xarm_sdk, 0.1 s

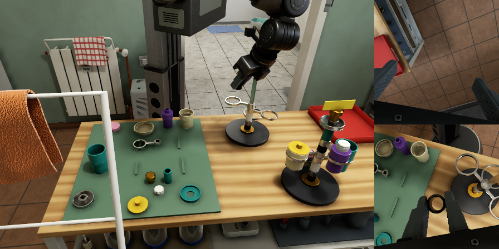R 405 -365 267, -49 21 -85, 41 91 -1, 24. L 563 263 393, 0 0 -100, 0 100 0, 110. Base. Camera 636 -1102 647, -40 71 -58, 87 49 0
right.set_servo_cartesian([405.2, -364.8, 266.5, -179.5, -32.2, 155.6])
right.set_gripper_position(185)
left.set_servo_cartesian([562.5, 263.5, 392.9, 179.9, 0.0, -180.0])
left.set_gripper_position(850)
base.move(0.0, 0.0, 0.0)

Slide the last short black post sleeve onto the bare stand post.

right.set_servo_cartesian([425.4, -321.2, 282.6, -179.7, -32.0, 166.2])
right.set_gripper_position(0)
left.set_servo_cartesian([562.5, 263.6, 392.7, 180.0, -0.1, -179.9])
